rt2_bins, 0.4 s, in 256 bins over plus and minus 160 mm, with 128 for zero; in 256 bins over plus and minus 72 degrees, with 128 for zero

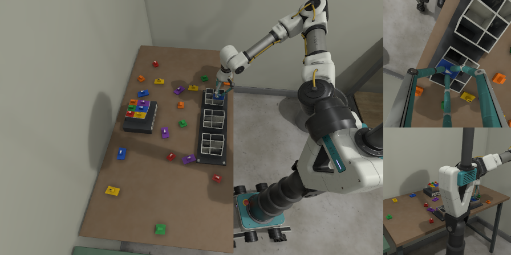R 241 -588 946, 4 0 -100, 97 -23 4, 16, tips 0 -13 199, 13 9 200, -12 8 200. Base. Camera 503 196 1946, -6 -50 -86, -99 12 0

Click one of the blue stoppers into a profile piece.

0 172 87 138 128 130 129 209 128 121 129 133 131 128 123 131 128 128 128 128
